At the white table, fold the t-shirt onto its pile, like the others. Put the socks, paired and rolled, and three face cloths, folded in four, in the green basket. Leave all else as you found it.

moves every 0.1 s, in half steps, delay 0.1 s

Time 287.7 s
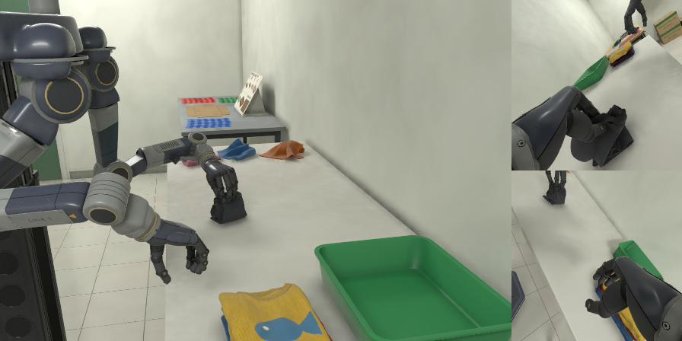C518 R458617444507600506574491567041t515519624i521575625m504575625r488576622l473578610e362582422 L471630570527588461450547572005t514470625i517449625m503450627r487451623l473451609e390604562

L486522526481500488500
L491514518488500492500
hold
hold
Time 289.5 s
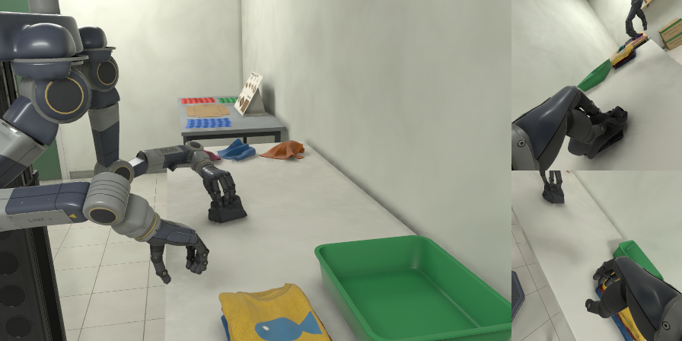C518 R458617444507600506574491567041t515519624i521575625m504575625r488576622l473578610e362582422 L469634574530585457451552570015t515471624i520443627m504439626r487438623l470438611e391604563

L496500502508500505500t500507500i501489498r501493498l502492499
L497500501508500505500i500498499r501498499
L496498502512500508500i500502500
L495496504515500510500t500499500l500499500
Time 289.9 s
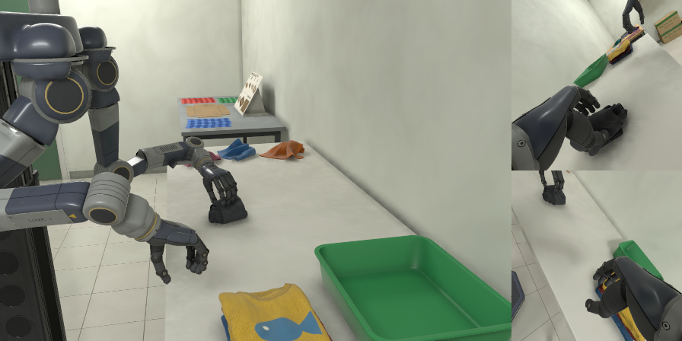C518 R458617444507600506574491567041t515519624i521575625m504575625r488576622l473578610e362582422 L468634575526589463448545573045t515483624i521422625m504424626r488424621l473422609e390604563

L495498504515500510500
L495498504514498511500
L494498506514498511500
L494498506513498509500
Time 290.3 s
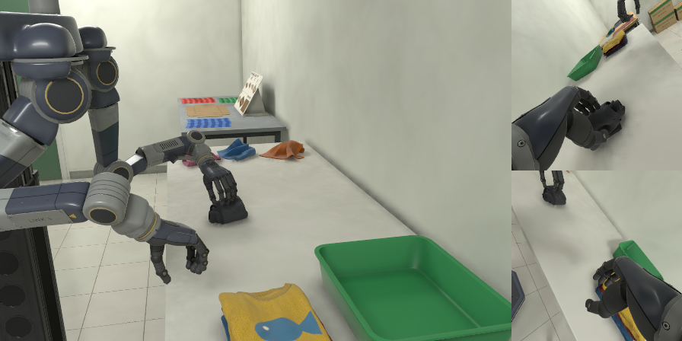C518 R458617444507600506574491567041t515519624i521575625m504575625r488576622l473578610e362582422 L467634576519595474445532577044t515483624i521424625m504424626r488423622l473421609e390604563

L498498503508500505500
hold
hold
hold
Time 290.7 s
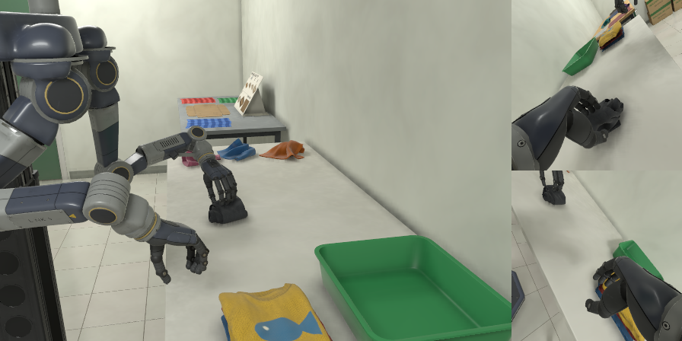C518 R458617444507600506574491567041t515519624i521575625m504575625r488576622l473578610e362582422 L467634577514597480443524579043t515482624i521424625m504424626r488423622l473421609e390604563

L497482501505498503500
L496468502510498506500
L496462502509498508500
L497464501509496508500
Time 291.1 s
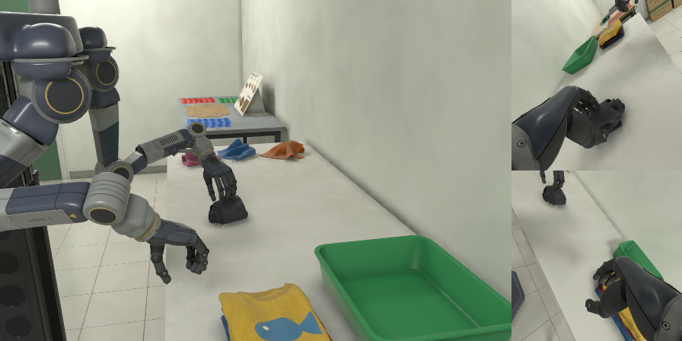C518 R458617444507600506574491567041t515519624i521575625m504575625r488576622l473578610e362582422 L467630577512598484442520579043t515482624i521424625m504424626r488423622l473421609e391604564

L497478501507498504500
hold
hold
hold
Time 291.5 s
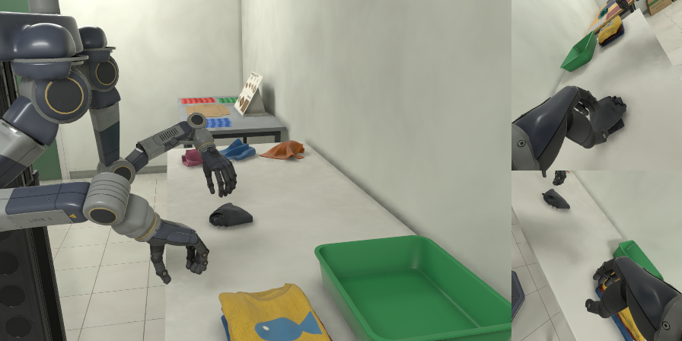C518 R458617444507600506574491567041t515519624i521575625m504575625r488576622l473578610e362582422 L466626578509599489440514579043t515482624i521424625m504424626r488423622l473421609e392604565

hold
L506494490508502505500t500507501i500493501m500493500r500493500l500493500
L516488479516506512500t500513501i500487501m500488500r500488500l500488499
L521486475517508514500t500511500i500489500
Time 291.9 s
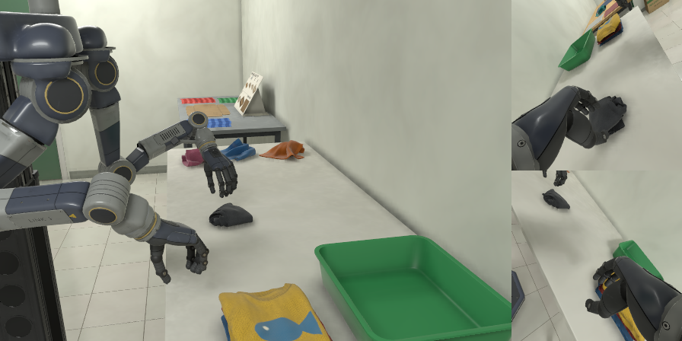C518 R458617444507600506574491567041t515519624i521575625m504575625r488576622l473578610e362582422 L467625576505600493441509580051t515486625i521420626m504420626r488419622l473416610e392604565

L522488473519508512500
L524492466520506513500e523492527
L529496459522506514500l500501500
L530500457522506514500
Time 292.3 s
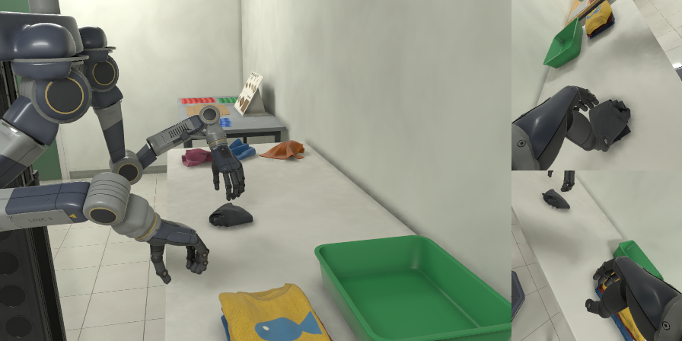C518 R458617444507600506574491567041t515519624i521575625m504575625r488576622l473578610e362582422 L472623570495600508446490583068t515495624i521411625m504412626r488411622l473409608e397602571

L528500456520506513500l500501501
L517498473513504506500l500501501
hold
L497498501500500500500l500499500
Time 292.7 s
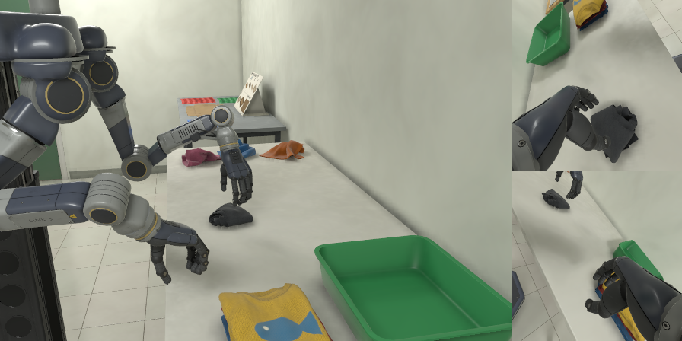C518 R458618444507600506574491567041t515519624i521575625m504575625r488576622l473578610e362582422 L478623563488597521450476583068t515495624i521411625m504412626r488411622l473410609e405600574

hold
hold
L499514494507502504500
L499530490515504510500
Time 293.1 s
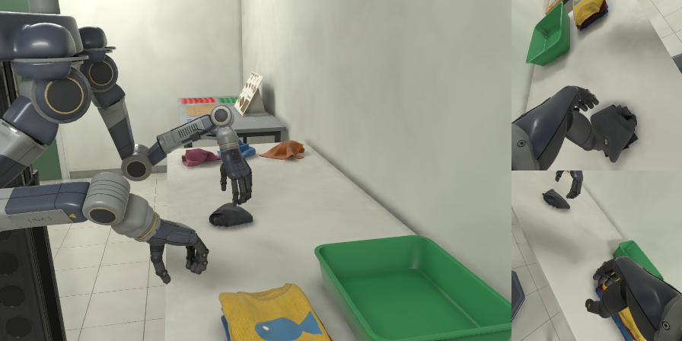C518 R458617444507600506574491567041t515519624i521575625m504575625r488576622l473578610e362582422 L477623563487597521450475583068t515495624i521411625m504412626r488411622l473410609e406600575

L499534487517504511500
L499532487518502509500
L499532487518502509500
L498530489516504508500
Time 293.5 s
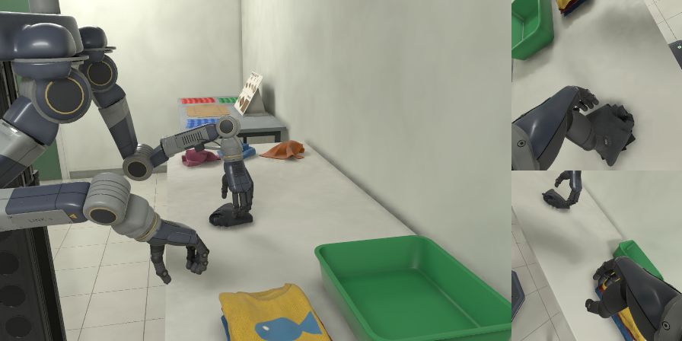C518 R458617444507600506574491567041t515519624i521575625m504575625r488576622l473578610e362582422 L477630561481592533454462580068t515495624i521411625m504412626r488411622l473410609e408599574

L499526494511502505500
L497522501503500502500
L496520502
L496516502
